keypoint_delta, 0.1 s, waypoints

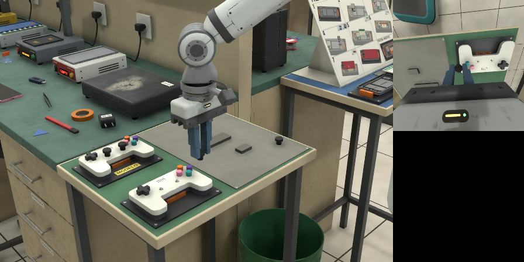R -5 488 902, 1 100 0, -74 1 -67, 18. Camera 569, -1 44 90, 100 3 0

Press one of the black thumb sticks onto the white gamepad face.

R462508472492501493504501504
